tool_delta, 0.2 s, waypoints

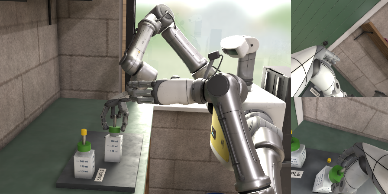R -104 469 1149, -3 97 -25, -92 7 39, 53, tips 13 16 134, 26 85 136, 7 86 136, -11 43 72. L 24 227 888, -42 14 90, 90 -9 44, 104, tips 9 10 133, 25 -112 135, 7 -113 135, -11 -113 131. Camera 1466, 1 29 96, 100 -3 0

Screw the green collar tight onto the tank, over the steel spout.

R500499500500500500499t500501500i500499500m500499500r500500500 L500500500500500500500
